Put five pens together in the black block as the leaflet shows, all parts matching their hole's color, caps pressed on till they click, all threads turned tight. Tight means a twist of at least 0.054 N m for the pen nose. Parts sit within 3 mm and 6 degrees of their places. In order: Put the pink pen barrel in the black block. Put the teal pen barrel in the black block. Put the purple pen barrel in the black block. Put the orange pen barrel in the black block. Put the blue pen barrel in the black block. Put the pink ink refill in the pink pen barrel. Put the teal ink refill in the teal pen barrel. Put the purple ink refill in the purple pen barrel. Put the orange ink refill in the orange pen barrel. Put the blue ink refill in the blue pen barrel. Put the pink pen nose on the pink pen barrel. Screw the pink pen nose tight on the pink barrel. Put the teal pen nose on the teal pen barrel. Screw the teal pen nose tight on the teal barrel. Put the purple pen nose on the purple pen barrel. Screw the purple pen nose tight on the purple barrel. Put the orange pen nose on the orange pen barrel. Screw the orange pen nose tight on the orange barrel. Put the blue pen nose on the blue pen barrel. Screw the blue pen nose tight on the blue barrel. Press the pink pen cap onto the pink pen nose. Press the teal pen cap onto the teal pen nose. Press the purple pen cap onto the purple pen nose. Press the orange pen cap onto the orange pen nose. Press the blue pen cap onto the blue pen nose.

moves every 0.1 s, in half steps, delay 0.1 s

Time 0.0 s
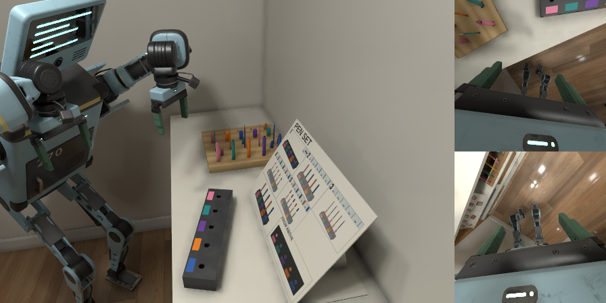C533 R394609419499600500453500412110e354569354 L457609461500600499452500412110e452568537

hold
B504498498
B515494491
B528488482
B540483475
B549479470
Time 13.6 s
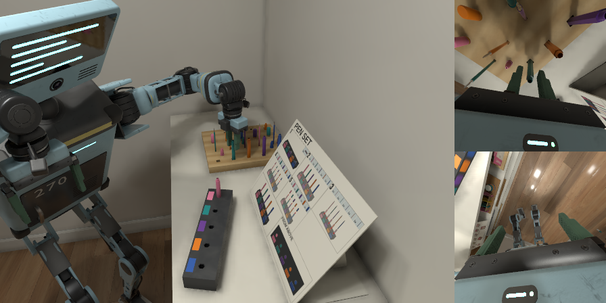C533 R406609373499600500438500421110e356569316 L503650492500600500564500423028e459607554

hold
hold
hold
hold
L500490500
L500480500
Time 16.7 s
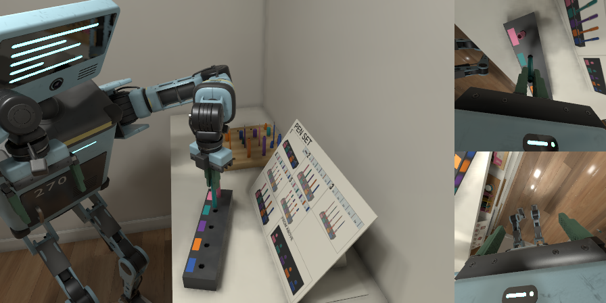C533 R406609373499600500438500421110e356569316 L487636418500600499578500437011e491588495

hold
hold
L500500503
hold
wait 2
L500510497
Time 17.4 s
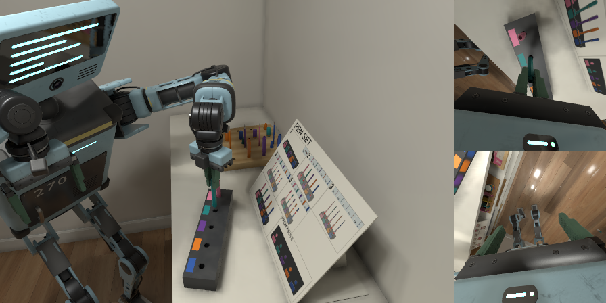C533 R406609373499600500438500421110e356569316 L487636418500600499578500437011e491588495

L500518497
L500520497
L502516499
L500520500
L500526500
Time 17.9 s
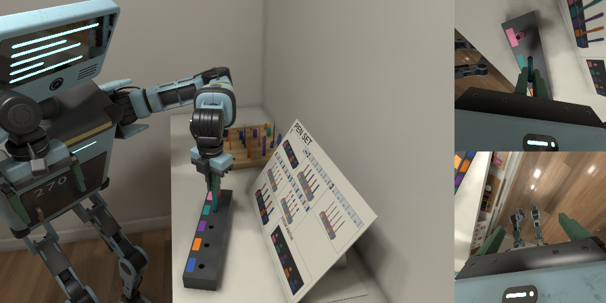C533 R406609373499600500438500421110e356569316 L488641418500600499578500437011e492590495

L500534500
L500536500
L500528500
L500518500
hold
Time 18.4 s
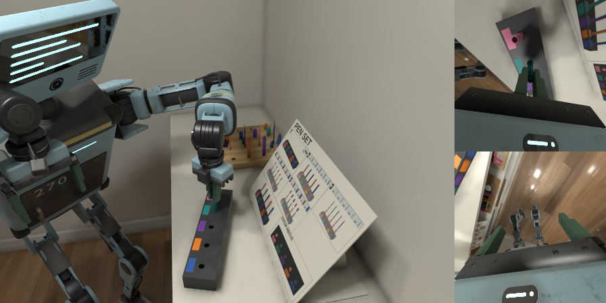C533 R406609373499600500438500421110e356569316 L488649418500600499578500437011e492594495

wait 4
L500502497
hold
hold
L500502500498500501519
hold
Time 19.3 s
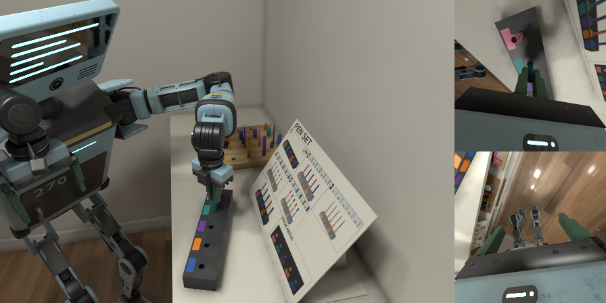C533 R406609373499600500438500421110e356569316 L488649418500600499578500437013e492594495

hold
hold
L500498500
L500490500
L500476500
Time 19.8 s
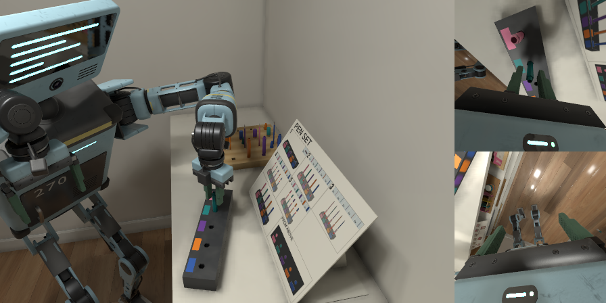C533 R406609373499600500438500421110e356569316 L488649418499600499578500437030e492594495

L500460500
L502450503500498500500e495472503
L512446521500492500500
L524450542500486500500
L540468567500480500500
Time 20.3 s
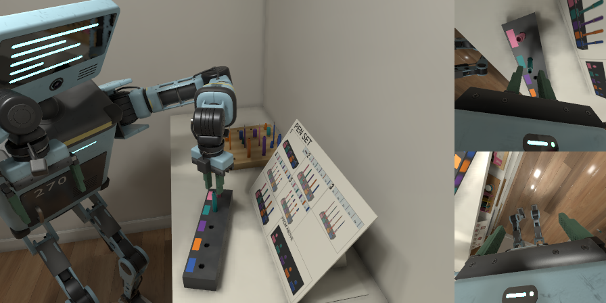C533 R406609372499600500438500421110e356569316 L489637421500600499580500441030e491589500

L552486588502474499500
L555494596502470499500
L555494596500470500500
L555494596500470500500e471510577
L555494596500470500500
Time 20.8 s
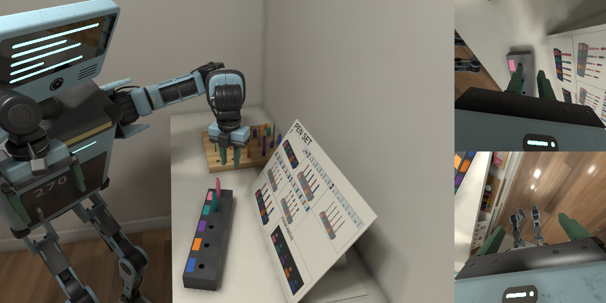C533 R406609373499600500438500421110e356569316 L503633445500600498593499463030e485592522

L555496596502470499500
L555496596502472499500
L555496596500472500500
L555494596500470500500
L556494597503470500500
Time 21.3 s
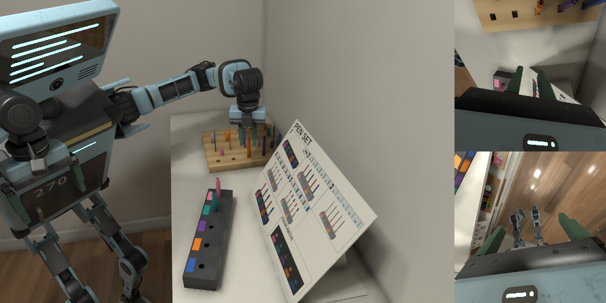C533 R406609373499600500438500421110e356569316 L518632472500600498600499490030e477597536

L555496593503470500500
L550500585502472499500
L543504575502474499500
L530518550502484499500
L516532526
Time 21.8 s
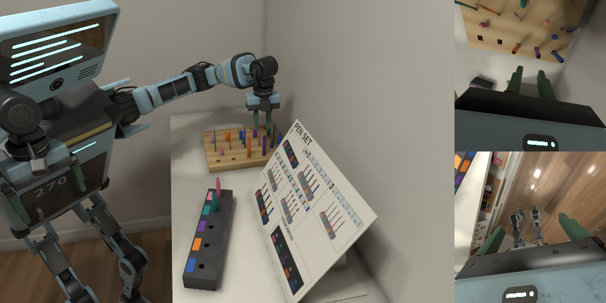C533 R406609373499600500438500421110e356569316 L531632495500600499599500516030e473600541

L507524510
L501508502499500498500
hold
L500500500
L502502499
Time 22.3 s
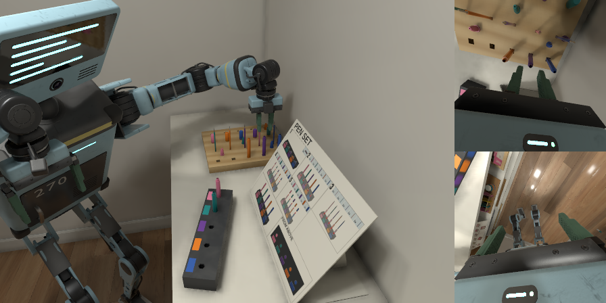C533 R406609373499600500438500421110e356569316 L532636497501600499598499517030e472601542

L502518499
L500534500
L500546503501502502500
L501548502
L500544500500500500500
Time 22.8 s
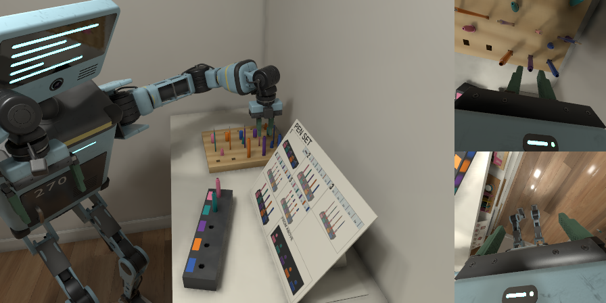C533 R406609373499600500438500421110e356569316 L532644497500600500599500516030e471602543

L500536500
L500522500
L500508500
hold
L500498500500500500470
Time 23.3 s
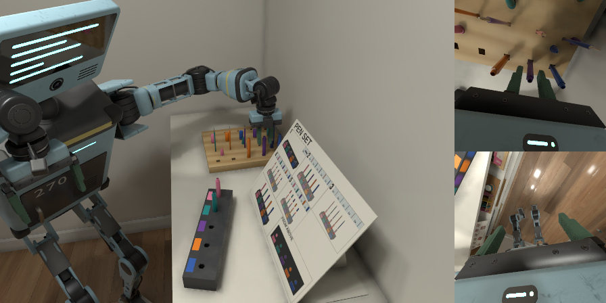C533 R406609373499600500438500421110e356569316 L533650497500600499599500517030e471603543

hold
L500500500
hold
hold
hold
L500490500
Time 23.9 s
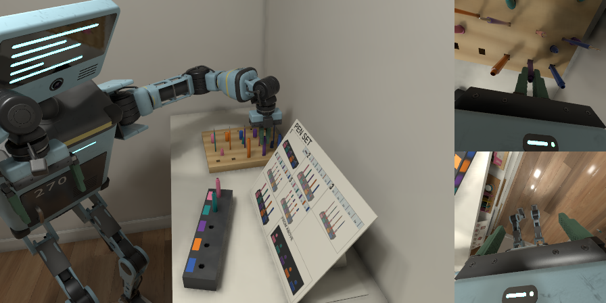C533 R406609373499600500438500421110e356569316 L533650497501600499599500517011e471603543

L500480500
L500470500
L498464497
L488454476500498500500
L476452451
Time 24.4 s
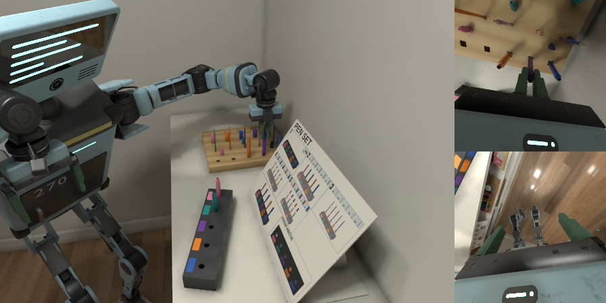C533 R406609373499600500438500421110e356569316 L532642495501600499599500517011e472602542

Re500500500 L463466426500496500500e517480479
L454484410500494500500
L452490404500494500500
L452494404500494503500
L452494404500494503500
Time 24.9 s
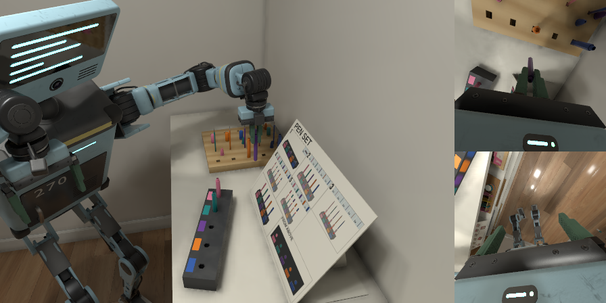C533 R406609373499600500438500421110e356569316 L520636471500600500598500522011e478597534

L451494405500494500500
L449492404500494500500e528478446
L452492404498494501500e526472443
L452492404498494501500
L452494404500494500500
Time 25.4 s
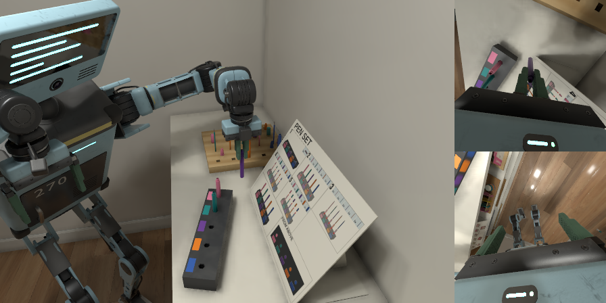C533 R406609373499600500438500421110e356569316 L507634445500600500596500528011e486591518

L452494404500494500500
L452492404500494500500
L451492405498494501500e513476418
L451492405498494501500e508476414
L452492404499494498500e503478410
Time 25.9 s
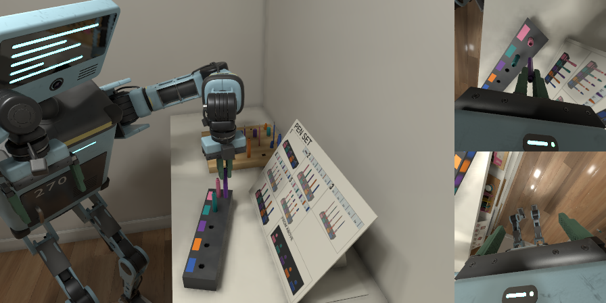C533 R406609373499600500438500421110e356569316 L493632418500600500594501533011e491586495

L455496407499494498500e498482411
L465510429
L476526456498498501500
L489526478498498501500
L498516494
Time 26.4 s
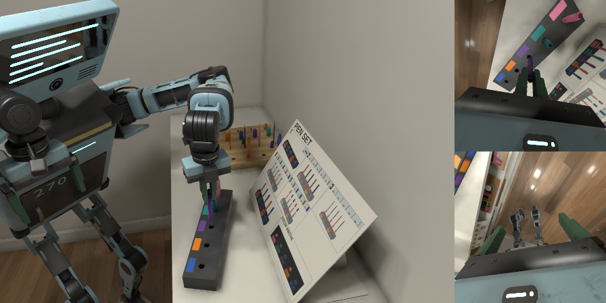C533 R406609373499600500438500421110e356569316 L485635402500600499593501537011e491585479

L500508500
hold
hold
L500510500
L501518502
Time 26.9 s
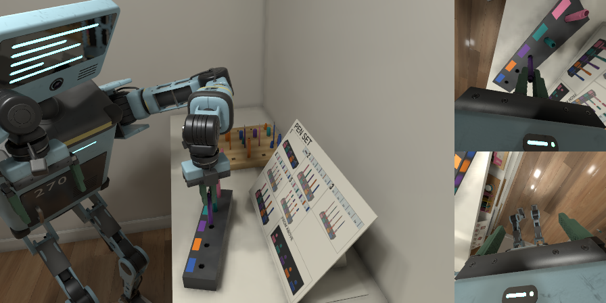C533 R406609373499600500438500421110e356569316 L485637402500600499593501537011e491586479

L501520502
L500516500
L500520500
L500526500
L500532500
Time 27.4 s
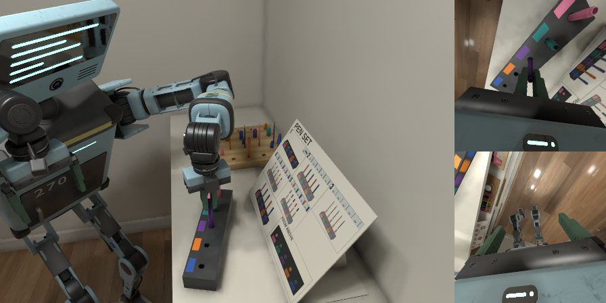C533 R406609373499600500438500421110e356569316 L485643402500600499593501537011e492588479

L500536500
L500528500
L500518500
L500508500
hold
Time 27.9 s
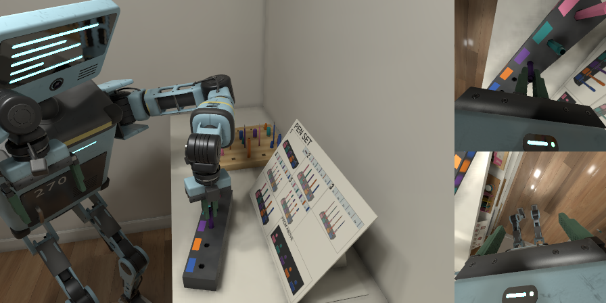C533 R406609373499600500438500421110e356569316 L485649402500600499593501537011e492591479

hold
L500502500500500500519
hold
hold
hold
L500494500
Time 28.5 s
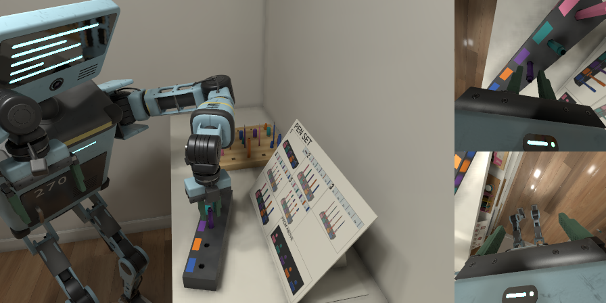C533 R406609373499600500438500421110e356569316 L485650402500600499593501537030e492592479

L500482500
L500468500
L500454500
L506446515e495470513
L514446541500502500500
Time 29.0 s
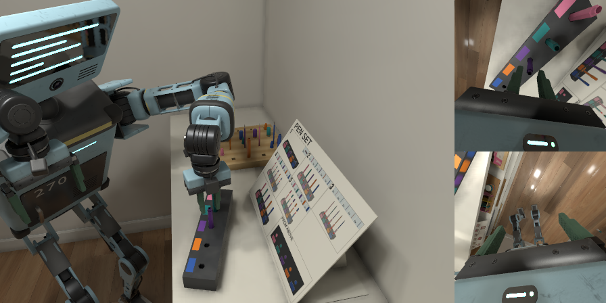C533 R406609372499600500438500421110e356569316 L486640403500600499593501537030e491587481

L524458569500504500500
L531478586500506500500
L535492595502506499500
L535496595503506500500
L533496596501506502500e484512589
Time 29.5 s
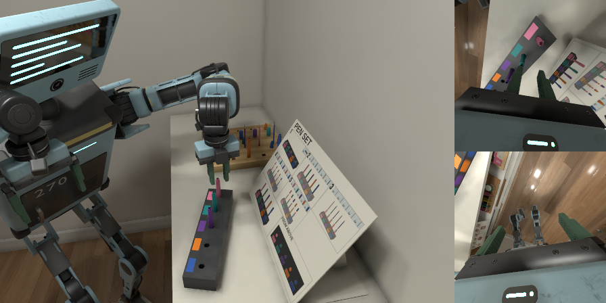C533 R406609373499600500438500421110e356569316 L494634426500600499595500532030e490588503

L533496596500508500500e478512591
L533496596500508500500
L535498595500506500500
L535496595502506499500
L533496596502506499500
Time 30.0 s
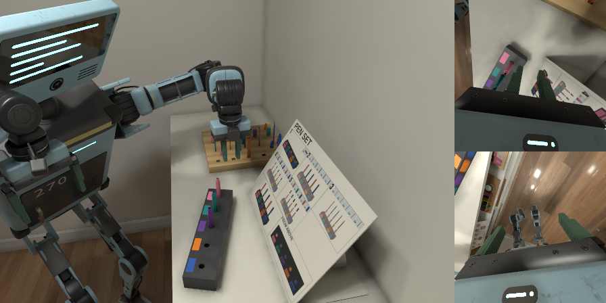C533 R406609373499600500438500421110e356569316 L503633452501600499597500526030e483593526

L533496596501506502500
L535496595501506502500
L535496595502506499500
L535496595502506499500
L534498594500506500500
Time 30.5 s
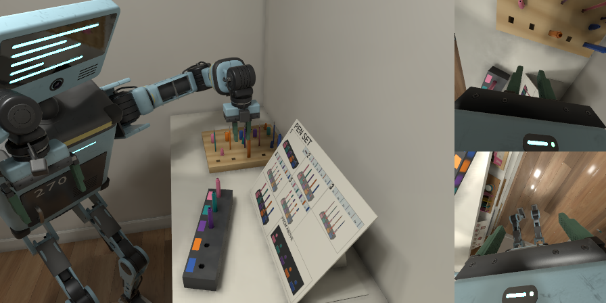C533 R406609373499600500438500421110e356569316 L512632479500600499598500520030e472600542

L533502592500506500500
L524514573502504499500
L514528541502502499500
L506528515
hold
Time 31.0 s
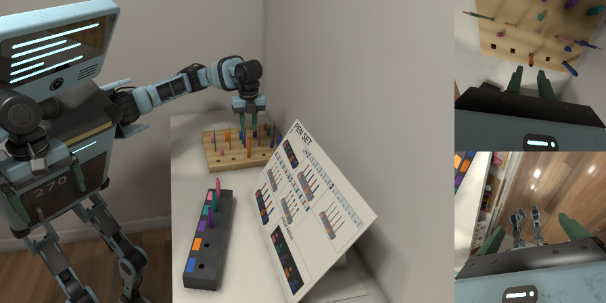C533 R406609373499600500438500421110e356569316 L518636495501600499599499517030e466603548

L500502500
hold
hold
L502518499
L502536499
L500546500
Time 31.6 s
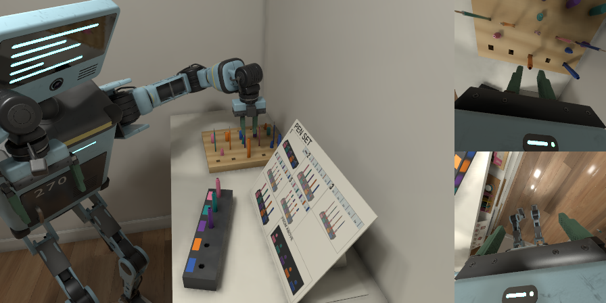C533 R406609373499600500438500421110e356569316 L518640495501600500599499517030e465604549

L499546498
L500544497
L502536499
L500522500
hold
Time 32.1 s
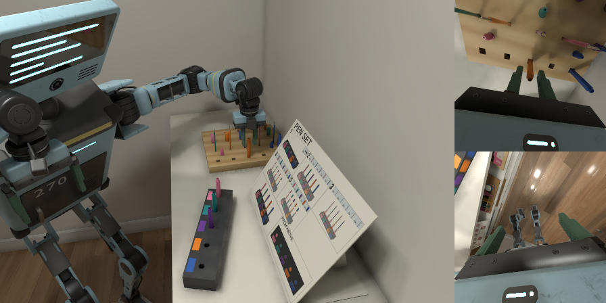C533 R406609373499600500438500421110e356569316 L518650494501600500599499517030e464605550

hold
L500498500500500500470
hold
hold
hold
hold
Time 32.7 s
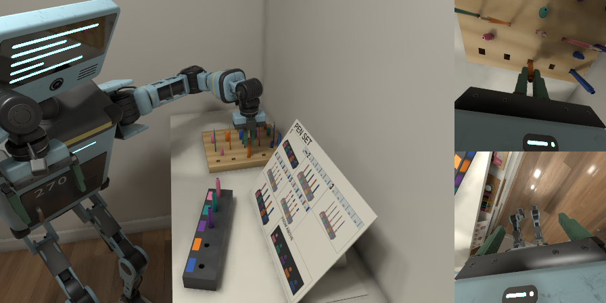C533 R406609373499600500438500421110e356569316 L518650494501600500599499517011e464605550

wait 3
L500490500
L500480500
L500470500
L499464496
L494456475500498500500
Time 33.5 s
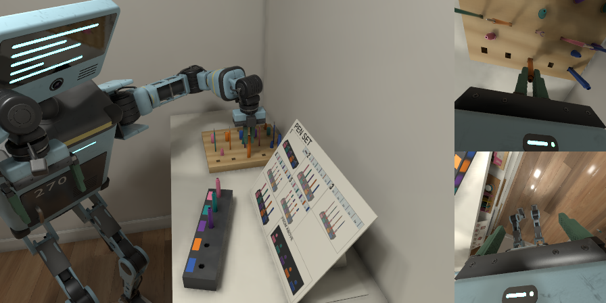C533 R406609373499600500438500421110e356569316 L518645494501600499599499517011e465604549

L490452448
L485466423500496500500
L482484405500494500500
L481494396500494500500
L481494396500494500500
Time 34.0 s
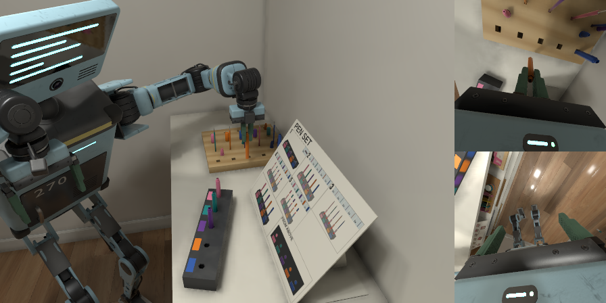C533 R406609373499600500438500421110e356569316 L514637476501600500598499520011e476600538

L479494397500494500500e542478434
L478494398498496501500e539478431
L475492398498496501500e536476426
L470494399500494500500
L469492400500494500500
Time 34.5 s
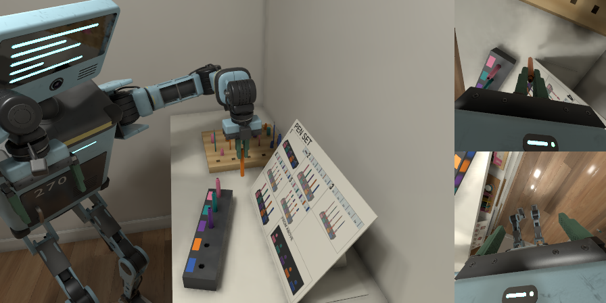C533 R406609373499600500438500421110e356569316 L508635447500600500597500525011e487594518

L467494401500494500500
L466494402499494498500
L463494402497496500500
L459494404498496501500e508480414
L458492405500494500500
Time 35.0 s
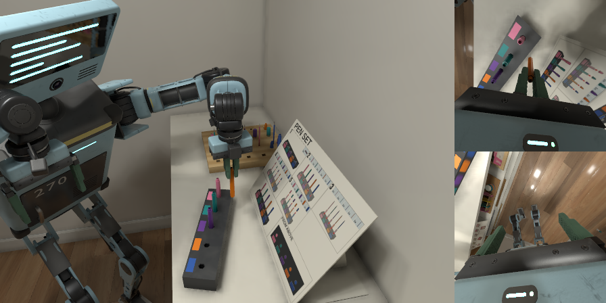C533 R406609373499600500438500421110e356569316 L499633420500600499595500530011e492590494

L455492405500494500500
L453494406500494500500
L456494406499494498500
L457496411497496500500
L466512431498496501500
